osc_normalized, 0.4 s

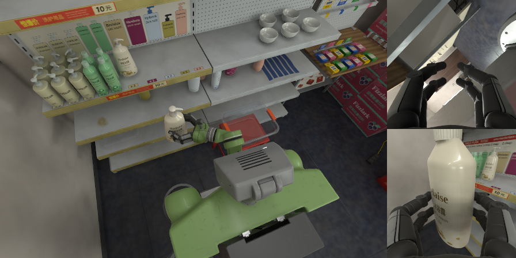R 395 123 1162, 64 75 -17, 76 -65 0, 64, tips 18 -43 146, 18 37 146, -18 42 146, -18 -43 147. L -68 234 452, -97 14 -19, 4 -71 -71, 20, tips 18 18 146, 18 -18 147, -18 -18 147, -18 18 147. Base. Camera 2 185 1863, 44 -16 -88, -34 -94 0

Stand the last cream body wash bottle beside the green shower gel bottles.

[-0.002, 0.003, 0.000, 0.002, -0.004, 0.000, 0.23, 0.000, 0.000, 0.000, 0.000, 0.000, 0.000, 0.000, 0.000, 0.000, 0.000, 0.000, 0.000, -0.001, 0.001, -0.001, 0.001, -0.005, 0.000, 0.69, 0.000, 0.000, 0.000, 0.000, 0.000, 0.000, 0.000, 0.000, 0.000, 0.000, 0.000, 0.000, 0.379, 0.116, 0.000]
